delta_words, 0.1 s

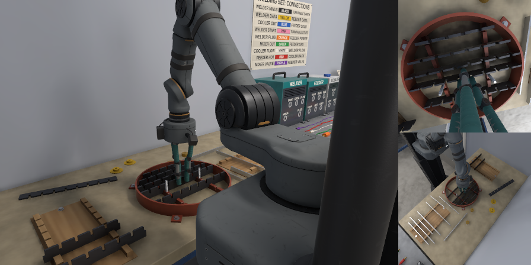R -62 406 798, 0 100 0, 31 0 95, 22. Base. Camera 440, 0 30 95, 100 1 0

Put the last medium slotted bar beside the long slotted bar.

R right 0 tipaway 0 open 4 B500500500
